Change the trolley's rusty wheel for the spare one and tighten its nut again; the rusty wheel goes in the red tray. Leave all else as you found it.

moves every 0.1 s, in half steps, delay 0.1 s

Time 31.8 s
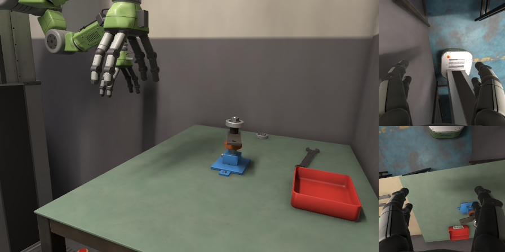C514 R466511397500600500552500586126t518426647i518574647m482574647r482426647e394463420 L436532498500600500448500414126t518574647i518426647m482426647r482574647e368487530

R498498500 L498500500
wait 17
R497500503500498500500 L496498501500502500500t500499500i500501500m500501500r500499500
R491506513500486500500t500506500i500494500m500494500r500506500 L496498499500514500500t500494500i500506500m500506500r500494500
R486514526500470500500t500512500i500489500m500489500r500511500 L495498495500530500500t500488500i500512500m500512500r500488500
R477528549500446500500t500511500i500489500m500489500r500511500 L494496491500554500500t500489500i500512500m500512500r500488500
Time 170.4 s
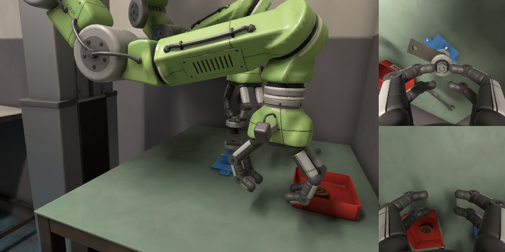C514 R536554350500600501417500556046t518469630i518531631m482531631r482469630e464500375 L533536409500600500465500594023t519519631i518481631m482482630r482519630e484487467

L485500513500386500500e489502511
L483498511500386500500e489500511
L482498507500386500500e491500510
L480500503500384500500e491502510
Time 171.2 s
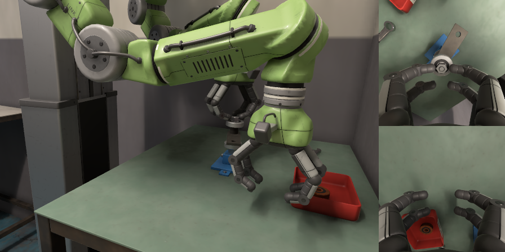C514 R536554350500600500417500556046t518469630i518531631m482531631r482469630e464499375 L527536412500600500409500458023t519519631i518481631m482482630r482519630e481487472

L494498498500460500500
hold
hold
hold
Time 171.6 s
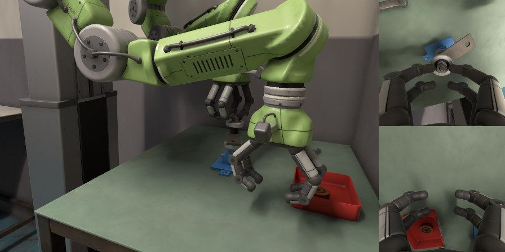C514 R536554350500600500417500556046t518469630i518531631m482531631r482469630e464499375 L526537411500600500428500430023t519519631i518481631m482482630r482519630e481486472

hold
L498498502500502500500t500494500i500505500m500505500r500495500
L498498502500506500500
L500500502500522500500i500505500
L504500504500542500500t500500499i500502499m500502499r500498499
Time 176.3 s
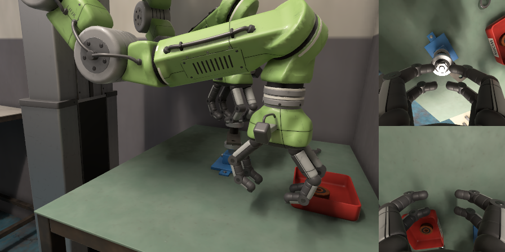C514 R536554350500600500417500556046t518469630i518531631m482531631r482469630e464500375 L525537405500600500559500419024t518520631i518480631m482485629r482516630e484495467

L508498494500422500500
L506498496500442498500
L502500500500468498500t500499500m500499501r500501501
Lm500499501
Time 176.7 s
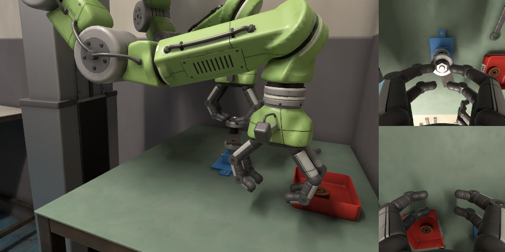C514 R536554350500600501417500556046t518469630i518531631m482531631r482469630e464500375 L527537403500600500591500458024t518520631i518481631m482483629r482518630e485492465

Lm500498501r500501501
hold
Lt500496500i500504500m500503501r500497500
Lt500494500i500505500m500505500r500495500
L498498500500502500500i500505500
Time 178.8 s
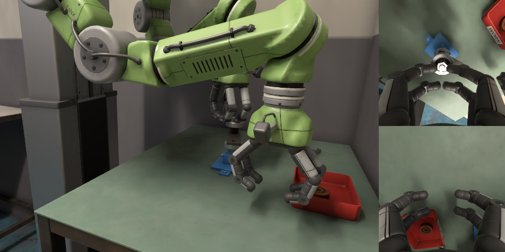C514 R536554350500600501417500556046t518469630i518531631m482531631r482469630e464500375 L524537406500600500532500405014t518515631i518485631m482490629r482510629e483496468

Lm500498500
Lt500497499i500505498m500501500r500499500
Rt500502500i500498500m500498500r500502500 Lm500502499r500498499
Ri500496499m500496498r500504499 Lt500499500i500501500m500501500r500499500
Rt500507498i500488496m500488496r500512496 Lt500501500i500499500m500499500r500501500
Rt500501500i500499500m500499500r500501500 Lt500502500i500498500m500497501r500503501
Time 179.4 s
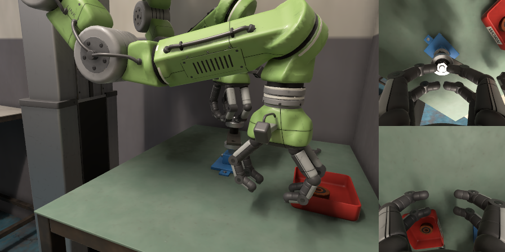C514 R536554350500600501417500556039t518471630i518526630m482526629r482473629e464500375 L525537406500600500532500405015t518515631i518484631m482490629r482511629e483496468

R502498504i500503501m500503501r500498501 L500498502t500503499m500496500r500504500
R509498517i500506502 L500484502t500503500i500497500m500496500r500504500
R520500535m500503501 L498472506500494500500t500505499i500494499m500493500r500507500
R539500562e508504500 L499466524500474500500t500504500i500496500m500493501e489462517
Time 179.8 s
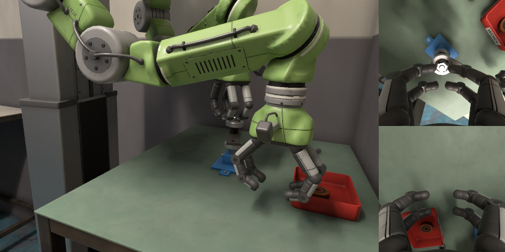C514 R538554352500600500417500556041t518471630i518528630m482529630r482472630e464500375 L525535406500600500533500406021t518518631i518482631m482486629r482515630e483495467

R553500583e516504503 L501468548500450500500r500505501e480458533
R563500596 L504472570500430500500e470470542
R565502600 L505482582500418500500i500501500e463486544
R566500602 L507484589500410500500e460488540
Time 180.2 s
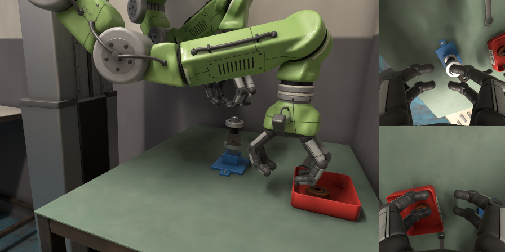C514 R549554369500600500417500556042t518471630i518529630m482529631r482472630e471500376 L526529417500600499567499425028t518522631i518478631m482480630r482520630e480488473

R565500600 L505486586502410500500t500499500e460490534
R567500598 L503486582502412500500
R565504598 L504488576502420500500
R561516592 L503490558502440500500
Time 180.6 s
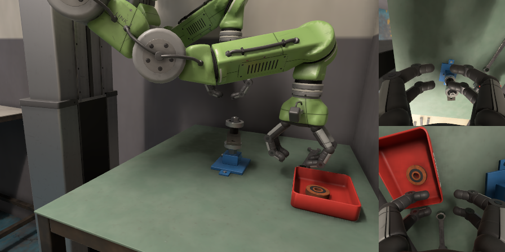C514 R563555390500600500417500556042t518471630i518529630m482529631r482472630e485499380 L527526435500600499598499480026t518521631i518479631m482480630r482520631e471486481

R554530581 L500494536502462500500
R539532558 L499498516500482500500
R522526535
R507516514 Le508516494
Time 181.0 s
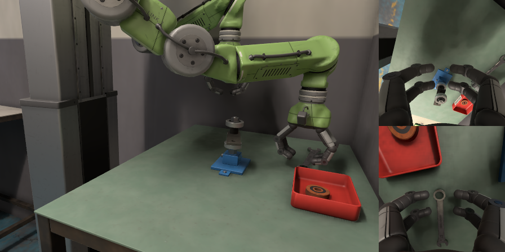C514 R573560405499600500417500556042t518471630i518529630m482529631r482472630e498497387 L528525442500600499600500504026t518521631i518479631m482480630r482520631e466484483

Re500500500 Le508516494
hold
hold
hold
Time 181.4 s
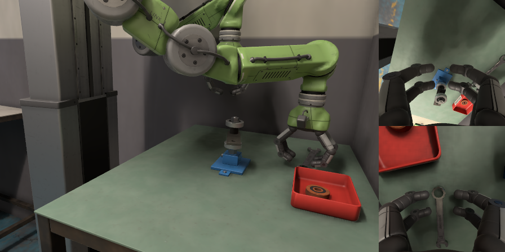C514 R574562406500600500417500556042t518471630i518529630m482529631r482472630e499496388 L528525441500600499600500504026t518521631i518479631m482480630r482520631e466486482

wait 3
R498498498
hold
R498498498
hold
L498498500
Rt500502500m500499500
R502504500t500507500i500495500m500495500r500505500
R506514500
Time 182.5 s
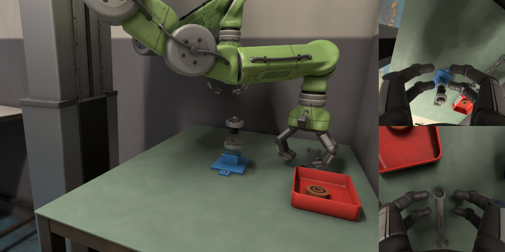C514 R574562406500600500417500556041t518472630i518529630m482529631r482472630e499496388 L528525441500600499600500504026t518521631i518479631m482480630r482520631e466486482

R508522500t500504500i500495500m500495500
R504526502i500495500m500495500r500505500
R502516500t500501500i500495500m500495500r500505500
R498508500i500495500m500495500
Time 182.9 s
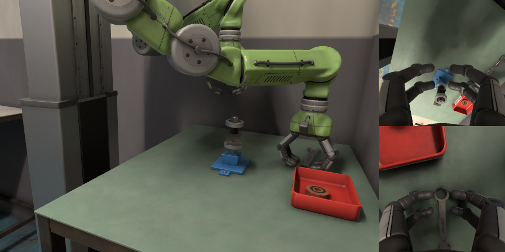C514 R576566406500600500417500556030t518477630i518524630m482523631r482477630e501496388 L528525441500600499600500504026t518521631i518479631m482480630r482520631e466486482

Rt500502500i500495500m500495500r500505500
Rt500503500i500496500m500495500r500504500
Rt500503500i500496500m500495500r500504500
Rt500499501i500500501m500496501r500504501
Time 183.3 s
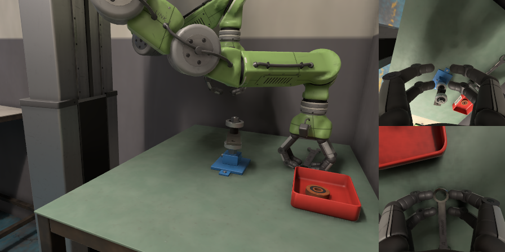C514 R576567406500600500417500556023t518479630i518518630m482517630r482482630e501496388 L528525441500600499600500504026t518521631i518479631m482480630r482520631e466486482

Rm500496501r500504501
Rt500500501m500500501r500500501
Rt500509496i500488494m500489493r500511493
Rt500516491i500478486m500479485r500521485
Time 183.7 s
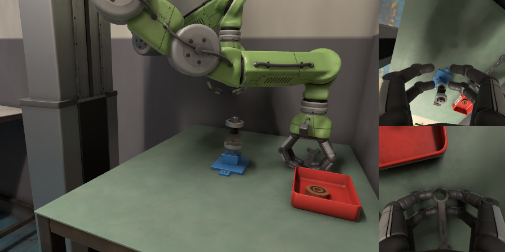C514 R576567406500600500417500556021t518480630i518517630m482514630r482485630e501496388 L528525441500600499600500504026t518521631i518479631m482480630r482520631e466486482

Rt500520488i500472480m500473479r500527479
Rt500518489i500473481m500475482r500525482
R496492500m500475484r500524484
R496478500r500524485
R496460496500496500500
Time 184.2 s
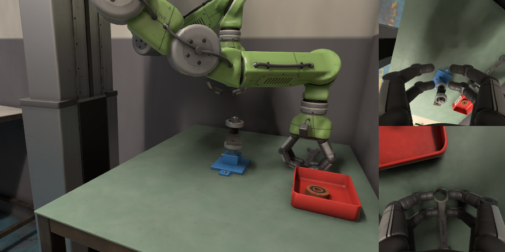C514 R576566406500600500417500556019t517481630i518517630m482513628r482487628e501496388 L528525441500600499600500504026t518521631i518479631m482480630r482520631e466486482

R491448487500492500500
R478442469500482500500
R461440446500468500500
R450440429500458500500
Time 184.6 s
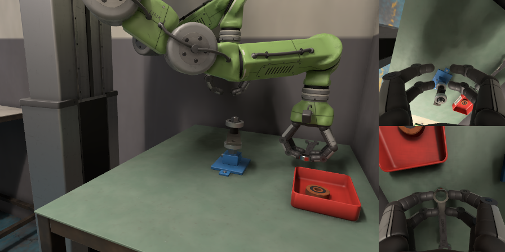C514 R573555402500600500412500548019t517481630i518517630m482512629r482487629e496496385 L528525442500600499600500504026t518521631i518479631m482480630r482520631e466486482

R446442423500454500500
R446444423500454502500
R446446421500452502500
R446446421500452502500
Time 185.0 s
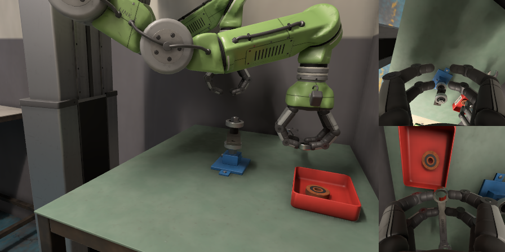C514 R563545388501600500402501521019t517481630i518517630m482512629r482487629e487495381 L528525441500600499600500504026t518521631i518479631m482480630r482520631e466486482

R444446423498452502500
R446446425498454502500
R448450427500456502500
R457466442500464502500
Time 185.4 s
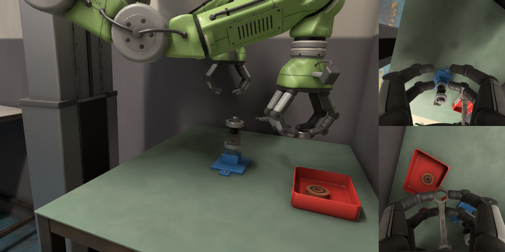C514 R553534372501600500401501487019t517481630i518517630m482512629r482487629e477490376 L528525441500600499600500504026t518521631i518479631m482480630r482520631e466486482

R470486460500476502500
R485504479500488502500
R494514492
R498514500
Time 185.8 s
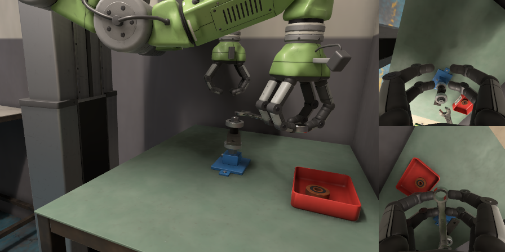C514 R546530363500600500405500469019t517481630i518517630m482512629r482487629e473487375 L528525441500600499600500504026t518521631i518479631m482480630r482520631e466486482

R498510502
hold
hold
R498498500
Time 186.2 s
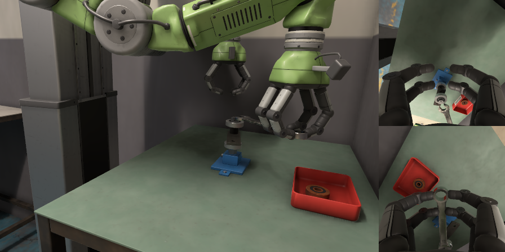C514 R546533363500600500405500469019t517481630i518517630m482512629r482487629e472488375 L528525441500600499600500504026t518521631i518479631m482480630r482520631e466486482

hold
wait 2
Rt502519488i499473480m499476483r499524484
hold
R498498502
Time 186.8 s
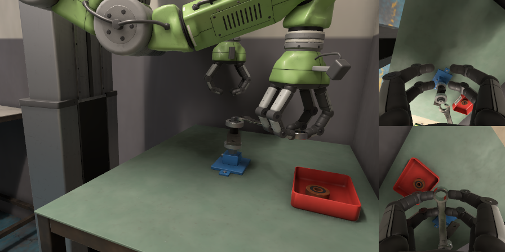C514 R546533363500600500405500469019t520482630i518517630m482512629r482486629e472488375 L528525441500600499600500504026t518521631i518479631m482480630r482520631e466486482

hold
hold
hold
R498502502
R498506504502498500500
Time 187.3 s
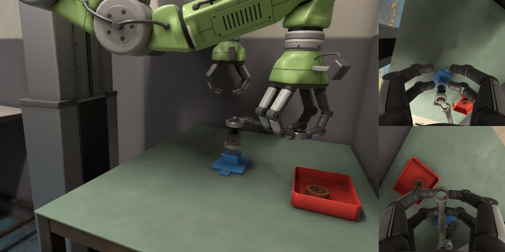C514 R546533363500600500405500469020t521482630i518517630m482512630r482486630e472488375 L528525441500600499600500504026t518521631i518479631m482480630r482520631e466486482

R498508504
R496506506500498498500
R494502508
R491500510
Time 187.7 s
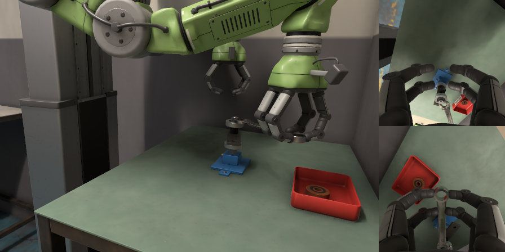C514 R546535364500600500405500467020t521482630i518517630m482512630r482486630e471489375 L528525441500600499600500504026t518521631i518479631m482480630r482520631e466486482

R491500510
R491500512
R489500509
R489500509
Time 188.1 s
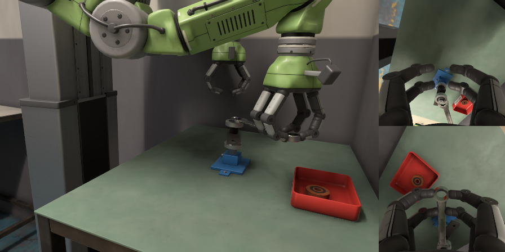C514 R544535366500600500406501467020t521482630i518517630m482512630r482486630e470489376 L528525441500600499600500504026t518521631i518479631m482480630r482520631e466486482

R489500509
R491498512
hold
L496500504500500500500
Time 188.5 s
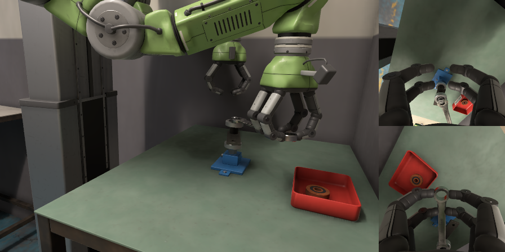C514 R544535366501600500405501468019t521482630i518517630m482512630r482486630e469489376 L528525441500600500600500504026t518521631i518479631m482480630r482520631e466486482

hold
hold
R485500509500504500500t497518487i501471479m501476483r501525484e488492501 L498498504
R474500505500512500500
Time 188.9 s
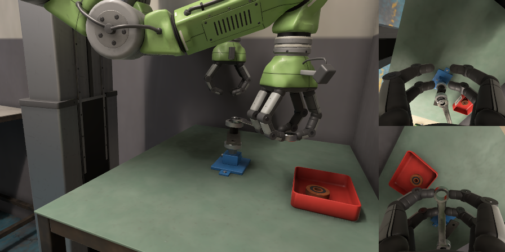C514 R543535367501600500405501468019t521482630i518517630m482512630r482486630e469489376 L528525441500600500600500504026t518521631i518479631m482480630r482520631e466486482

R464498496498522500500
R454500493500530502500
R448500495502532502500i501471478m501476483r501525484
R446500497500534500500t499518487i501471478m501475483r501525484
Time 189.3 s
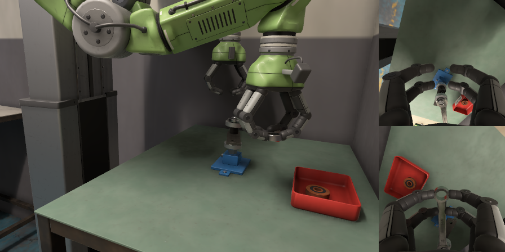C514 R536535366501600500401501485019t520483630i518517630m482512630r482486630e462489377 L528525441500600500600500504026t518521631i518479631m482480630r482520631e466486482

R444500501500534500500i501471478m501476483r501525484
R446500503500534502500i501472478m501476483r501525484
R450500505500530502500t500518487i501472478m501476483r501525484
R456500508500526502500i501472478m501476483r501525484
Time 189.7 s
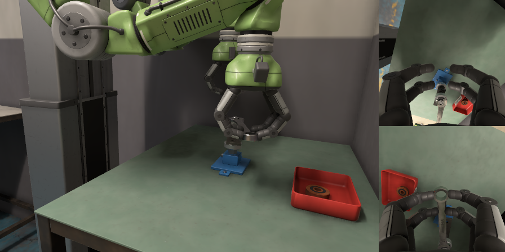C514 R527535365501600500400501509018t518482630i518517630m482512630r482486630e453490378 L528525441500600500600500504026t518521631i518479631m482480630r482520631e466486482

R463500508500520502500i501472478m501476483r501525484
R474500507500514502500i501472478m501476483r501525484
R482502505t499519486i501473478m501476483r501525484
R484502505i501474479m501477483r501526484
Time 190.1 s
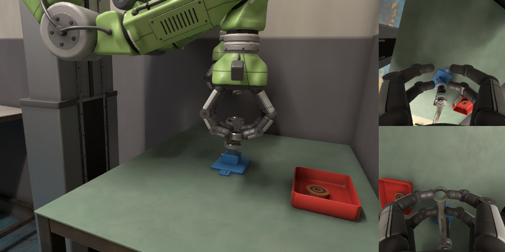C514 R522535366501600499402501521019t519481630i518515630m482512630r482485630e447491379 L528525441500600500600500504026t518521631i518479631m482480630r482520631e466486482

R484502505502504500500i501474479m501477483r501525484
Ri501474479m501477483r501526484
Rt500519488i500474481m500476480r500527481
R486500505500502502500
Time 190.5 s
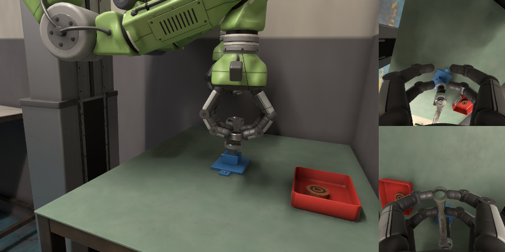C514 R522535366501600500402501521019t518480630i518515630m482511630r482485630e447491379 L528525441500600500600500504026t518521631i518479631m482480630r482520631e466486482

R482502505500504502500 L496498502
R478502507502506502500
R476502507502508502500
R473502509502508500500
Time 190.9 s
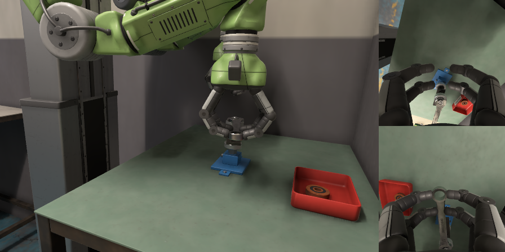C514 R522534366501600499403501523019t518479630i518514630m482511630r482485630e446491379 L528525441500600500600500504026t518521631i518479631m482480630r482520631e466486482

R494496502500500500500
hold
hold
R490500501
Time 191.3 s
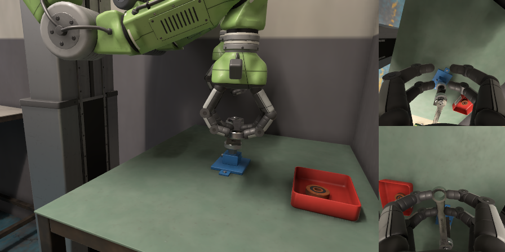C514 R522534366501600499403501523018t518479630i518514630m482511630r482484630e447491379 L528525441500600500600500504026t518521631i518479631m482480630r482520631e466486482

hold
hold
R500500500502494498500
R508498496502488498500
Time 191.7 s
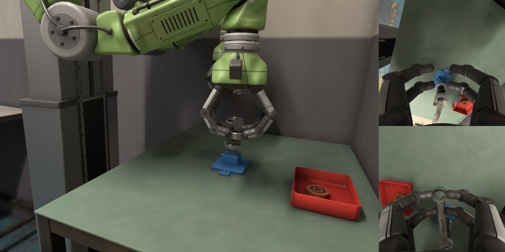C514 R522534366500600499402501521019t518480630i518514630m482511630r482485630e448491379 L528525441500600500600500504026t518521631i518479631m482480630r482520631e466486482

R507498486
R505496474
R504488464
R506480466
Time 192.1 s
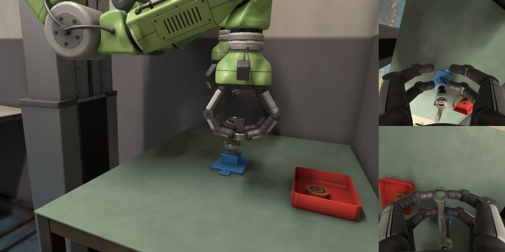C514 R523534363501600499402501518018t518481630i518515630m482511630r482485630e450490379 L527525442500600499600500504026t518521631i518479631m482480630r482520631e466486482

R511470487500502500500
R523464511500504500500
R544482540500510498500
R565508562500514498500
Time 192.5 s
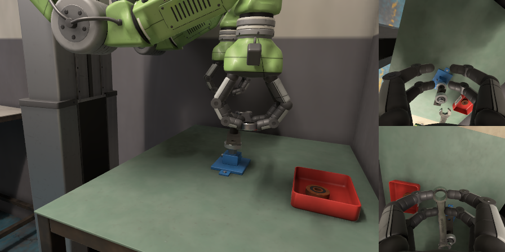C514 R527528362501600499402501520018t518481630i518515630m482511630r482485629e454488378 L528525441500600500600500504026t518521631i518479631m482480630r482520631e467486482

R576530570500516500500
R580542571502518500500t500519489i500474480r500526482
R578550568502518498500
R576550568502518498500e565518512
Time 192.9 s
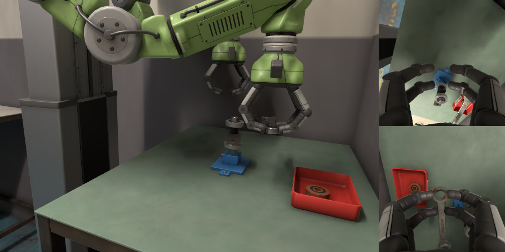C514 R543535376500600499405500532018t519481630i518515630m482512630r482485629e467492377 L528525441500600500600500504026t518521631i518479631m482480630r482520631e466486482

R574548568502518498500
R574548568502518496500
R576548570502518496500
R576548570502518496500
